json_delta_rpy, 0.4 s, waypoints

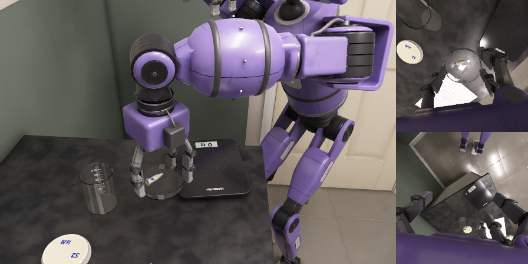R 410 -50 1318, 0 0 -100, 0 100 0, 128. L 716 174 1093, -1 -4 -100, -100 0 1, 82. Camera 1000 628 1568, -53 -63 -57, -76 65 0

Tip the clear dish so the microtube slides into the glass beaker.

{"right": {"position": {"x": 0.0, "y": 0.4, "z": 0.4}}, "left": {"position": {"x": 36.9, "y": -77.6, "z": 15.7}, "rotation": {"roll": -14.1, "pitch": -0.6, "yaw": 3.2}, "grip": 0.60}}
